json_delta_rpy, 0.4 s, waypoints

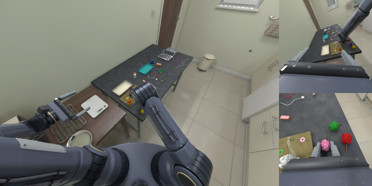R 602 -46 21, 45 -47 -76, -72 -69 0, 32. L 334 337 318, 83 -50 -24, -55 -71 -43, 110. Camera 49 4 741, 64 2 -77, 3 -100 0

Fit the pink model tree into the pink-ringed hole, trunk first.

{"right": {"position": {"x": -0.2, "y": -0.6, "z": 5.6}, "rotation": {"roll": 0.0, "pitch": 0.1, "yaw": 0.0}, "grip": 0.24}, "left": {"rotation": {"roll": 0.1, "pitch": -0.1, "yaw": 0.0}}}
